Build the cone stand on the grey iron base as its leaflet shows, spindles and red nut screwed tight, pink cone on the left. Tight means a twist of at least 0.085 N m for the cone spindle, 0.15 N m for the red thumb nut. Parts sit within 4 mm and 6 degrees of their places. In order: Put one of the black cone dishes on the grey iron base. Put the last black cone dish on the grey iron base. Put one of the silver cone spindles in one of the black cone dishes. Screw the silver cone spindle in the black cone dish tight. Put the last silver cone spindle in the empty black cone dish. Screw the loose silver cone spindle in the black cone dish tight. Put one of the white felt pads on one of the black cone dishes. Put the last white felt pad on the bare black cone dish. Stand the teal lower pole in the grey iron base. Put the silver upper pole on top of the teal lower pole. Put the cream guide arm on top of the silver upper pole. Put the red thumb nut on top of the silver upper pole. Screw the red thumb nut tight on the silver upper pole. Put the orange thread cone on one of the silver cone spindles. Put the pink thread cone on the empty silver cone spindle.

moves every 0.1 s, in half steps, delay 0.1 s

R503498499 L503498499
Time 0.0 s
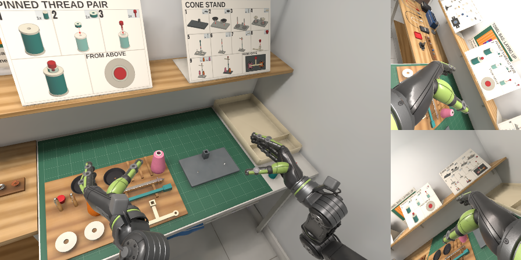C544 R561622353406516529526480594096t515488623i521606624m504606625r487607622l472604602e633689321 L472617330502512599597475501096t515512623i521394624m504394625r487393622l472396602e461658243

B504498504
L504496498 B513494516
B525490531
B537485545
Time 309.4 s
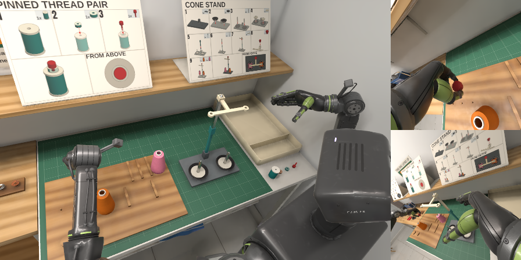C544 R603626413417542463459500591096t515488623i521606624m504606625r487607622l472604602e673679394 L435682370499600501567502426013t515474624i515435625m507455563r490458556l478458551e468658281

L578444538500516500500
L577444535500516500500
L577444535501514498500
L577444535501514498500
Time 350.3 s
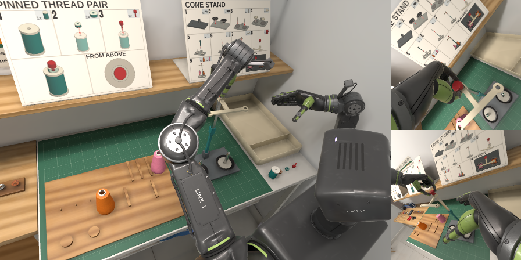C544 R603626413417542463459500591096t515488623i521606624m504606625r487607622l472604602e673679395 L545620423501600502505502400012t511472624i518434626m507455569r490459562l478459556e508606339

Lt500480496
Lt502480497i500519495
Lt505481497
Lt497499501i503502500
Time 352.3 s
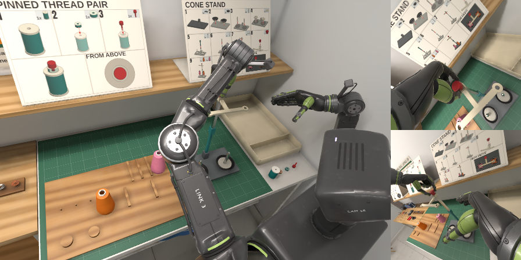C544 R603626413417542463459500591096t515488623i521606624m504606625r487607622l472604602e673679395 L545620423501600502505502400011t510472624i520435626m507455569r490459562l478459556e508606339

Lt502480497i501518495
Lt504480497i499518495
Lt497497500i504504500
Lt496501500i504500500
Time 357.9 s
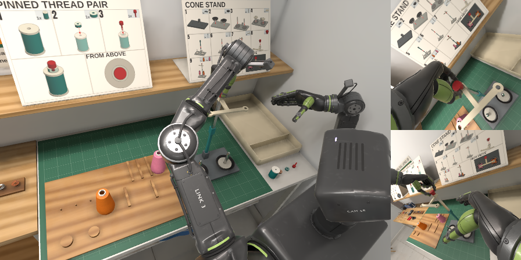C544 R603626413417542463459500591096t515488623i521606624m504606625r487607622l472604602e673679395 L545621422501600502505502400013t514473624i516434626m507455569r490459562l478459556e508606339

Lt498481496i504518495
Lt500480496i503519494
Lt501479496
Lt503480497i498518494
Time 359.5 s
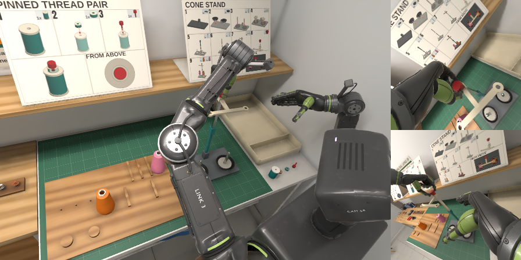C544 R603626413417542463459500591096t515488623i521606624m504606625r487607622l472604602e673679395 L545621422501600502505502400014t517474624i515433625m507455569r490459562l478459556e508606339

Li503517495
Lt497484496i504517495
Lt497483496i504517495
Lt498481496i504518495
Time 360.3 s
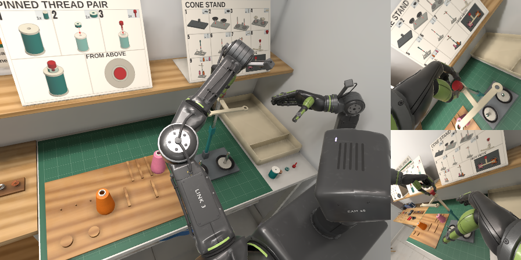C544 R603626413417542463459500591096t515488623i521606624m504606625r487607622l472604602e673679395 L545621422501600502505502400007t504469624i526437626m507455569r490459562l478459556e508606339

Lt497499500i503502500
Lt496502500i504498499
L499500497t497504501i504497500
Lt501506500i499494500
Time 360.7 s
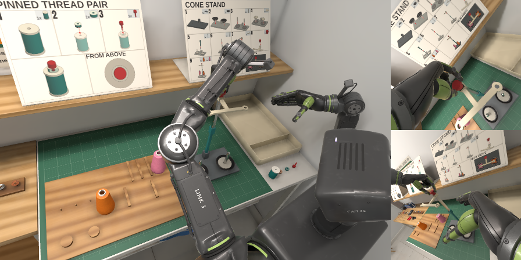C544 R603626413417542463459500591096t515488623i521606624m504606625r487607622l472604602e673679395 L545621422501600502505502400004t499467624i531440625m507455569r490459562l478459556e508606339

Lt509508500i491492500
Lt516508500i484492500
Lt516506500i484495500
Lt511499499i491502499
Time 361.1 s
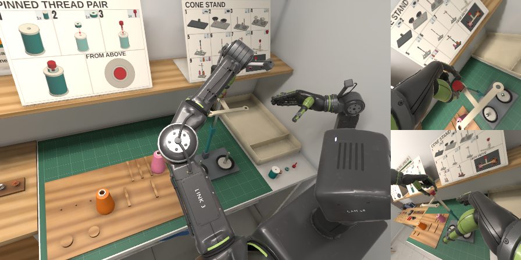C544 R603626414417542463459500591096t515488623i521606624m504606625r487607622l472604602e673679395 L545621423501600502505502400016t506475625i524432625m507455569r490459562l478459556e508606339

Lt505490498i498511498
Lt502483496i502518496
Lt497483496i503517496
Li503517496
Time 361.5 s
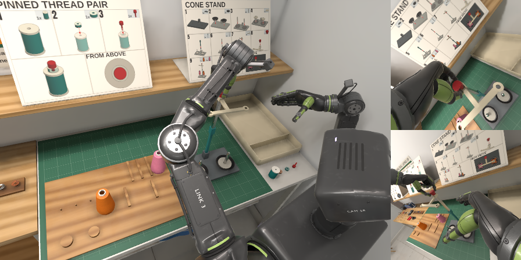C544 R603626413417542463459500591096t515488623i521606624m504606625r487607622l472604602e673679395 L545621422501600502505502400013t517473624i515434625m507455569r490459562l478459556e508606339

Lt496484496i503517495
Lt498483496i504517495
Lt498481496
Lt499480496i504518495
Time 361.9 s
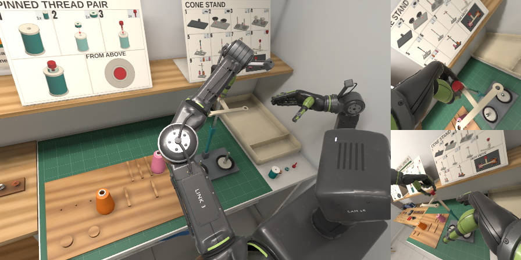C544 R603626413417542463459500591096t515488623i521606624m504606625r487607622l472604602e673679395 L545621422501600502505502400013t511473624i518435626m507455569r490459562l478459556e508606339

Lt500480496
Lt502480497i501519495
Lt504480497i499518494
Lt497497500i505503499
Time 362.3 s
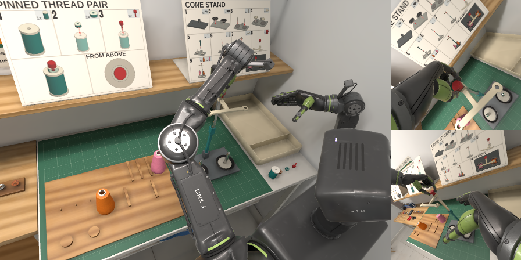C544 R603626413417542463459500591096t515488623i521606624m504606625r487607622l472604602e673679395 L545621422501600502505502400007t503469624i526438626m507455569r490459562l478459556e508606339

Lt496500500i504500500
Lt496503500i504498500
Lt499504500i501496500
Lt506508500i495493500
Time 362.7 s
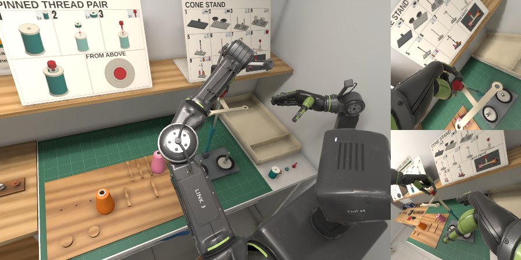C544 R603626413417542463459500591096t515488623i521606624m504606625r487607622l472604602e673679395 L545621422501600502505502400005t498467624i532439626m507455569r490459562l478459556e508606339

Lt514509500i487491500
Lt517507500i483493500
Lt513502500i488499500
Lt507493499i495508499
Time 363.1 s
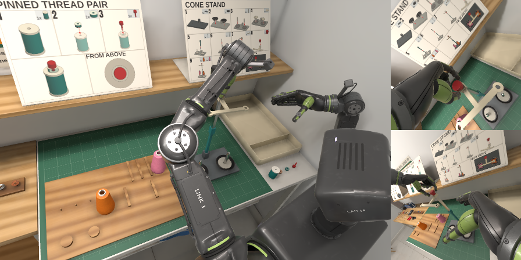C544 R603626413417542463459500591096t515488623i521606624m504606625r487607622l472604602e673679395 L545621422501600502505502400018t510476624i521430626m507455569r490459562l478459556e508606339

Lt503485497i501516497
Lt501482496i502518496
Lt497484496i503517495
Lt496484496
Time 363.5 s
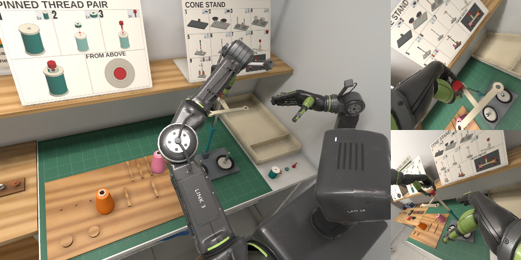C544 R603626413417542463459500591096t515488623i521606624m504606625r487607622l472604602e673679395 L545621422501600502505502400013t517473624i515434626m507455569r490459562l478459556e508606339

Lt496483496i504517495
Lt497482495i504517494
Lt498481496i504518495
Lt499480496i503518494
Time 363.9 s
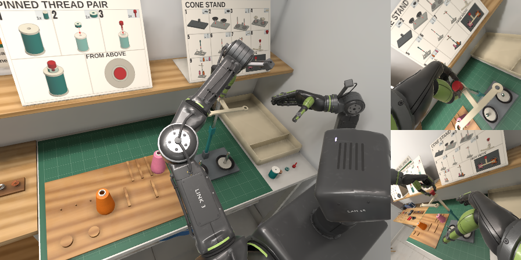C544 R603626413417542463459500591096t515488623i521606624m504606625r487607622l472604602e673679395 L545621422501600502505502400012t510472624i519435626m507455569r490459562l478459556e508606339

Lt501480497i502518495
Lt503480497i500518495
Lt505481497i498518495
Lt497499500i504502500
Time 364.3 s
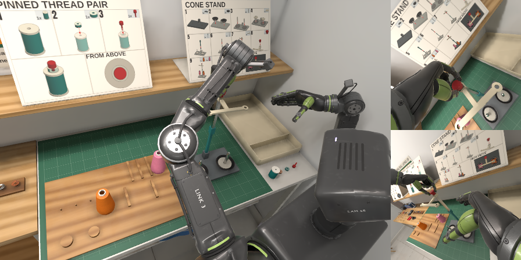C544 R603626413417542463459500591096t515488623i521606624m504606625r487607622l472604602e673679395 L545621422501600502505502400005t502467624i528439626m507455569r490459562l478459556e508606339

Lt496503500i505498499
Lt497504501i503496500
Lt503507500i498493500
Lt511509500i489492500
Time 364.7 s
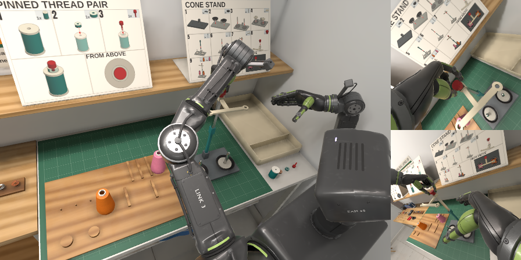C544 R603626413417542463459500591096t515488623i521606624m504606625r487607622l472604602e673679395 L545621422501600502505502400006t497468624i533439625m507455569r490459562l478459556e508606339

Lt517508500i484493500
Lt515505500i485497500
Lt509497499i492503500
Lt504488497i499512498
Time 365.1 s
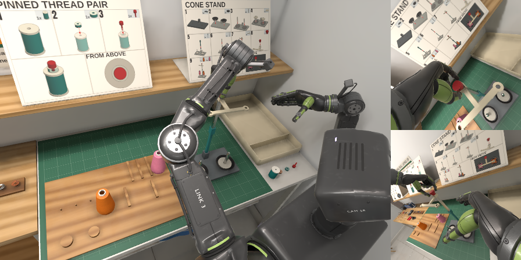C544 R603626413417542463459500591096t515488623i521606624m504606625r487607622l472604602e673679395 L545621422501600502505502400019t513477625i518430626m507455569r490459562l478459556e508606339

Lt501482496i502518496
Lt497484496i502517495
Lt497484496i503517495
Lt497484496i504517495
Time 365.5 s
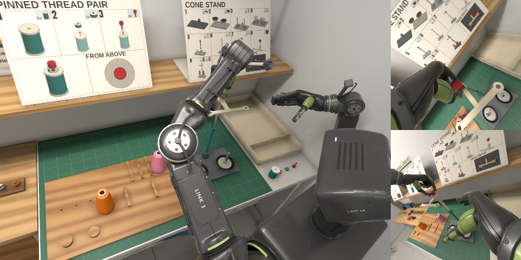C544 R603626413417542463459500591096t515488623i521606624m504606625r487607622l472604602e673679395 L545621423501600502505502400013t515473624i515434625m507455569r490459562l478459556e508606339

Lt498483496i505517495
Lt498482496i504518495
Lt499481496i504518494
Lt500480496i502519494
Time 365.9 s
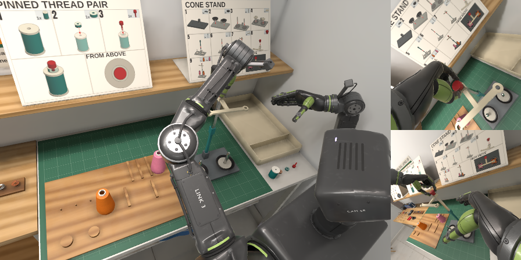C544 R603626413417542463459500591096t515488623i521606624m504606625r487607622l472604602e673679395 L545621422501600502505502400011t509472624i520435626m507455569r490459562l478459556e508606339

Lt502480497
Lt504481497i497518494
Lt497498500i503503500
Lt496501500i505500500
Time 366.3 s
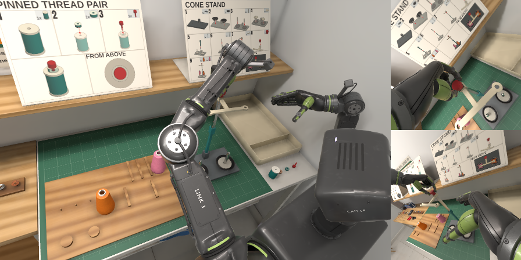C544 R603626413417542463459500591096t515488623i521606624m504606625r487607622l472604602e673679395 L545621422501600502505502400004t501466624i528439625m507455569r490459562l478459556e508606339

Lt497503500i505498500
Lt500505500i500495500
Lt508508500i493492500
Lt515509500i486492500
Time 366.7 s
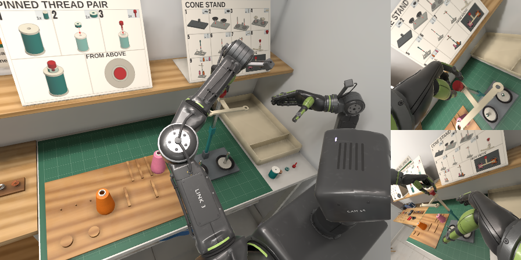C544 R603626414417542463459500591096t515488623i521606624m504606625r487607622l472604602e673679395 L545621422501600502505502400007t497469624i533438625m507455569r490459562l478459556e508606339

Lt517507500i484494500
Lt512501500i490500500
Lt505491499i496509499
Lt502483497i501517497
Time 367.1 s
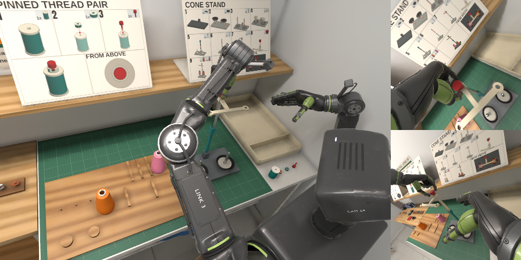C544 R603626413417542463459500591096t515488623i521606624m504606625r487607622l472604602e673679395 L545621422501600502505502400019t515477624i516430626m507455569r490459562l478459556e508606339

Lt501482496i502518496
Lt497484496i503517495
Lt496484496
Li504517494
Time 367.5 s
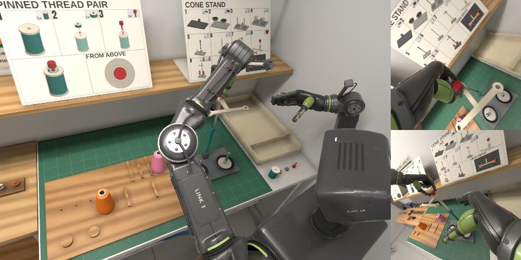C544 R603626413417542463459500591096t515488623i521606624m504606625r487607622l472604602e673679395 L545621422501600502505502400013t516472624i515434626m507455569r490459562l478459556e508606339

Lt497482495i504518494
Lt499481496i505518495
Lt500479496i504518495
Lt501479497i502518495
